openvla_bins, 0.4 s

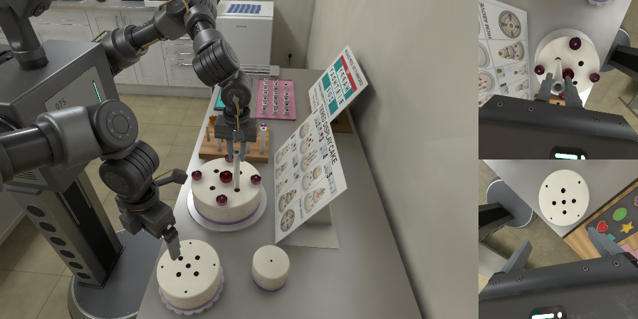R -180 169 616, 0 75 66, 82 38 -43, 110. L -7 -10 823, 0 75 66, -99 -12 13, 23. Base. Camera 1579, 0 -75 -66

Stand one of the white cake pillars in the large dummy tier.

128 128 128 128 128 128 255 128 136 134 128 128 128 47 128 128 128
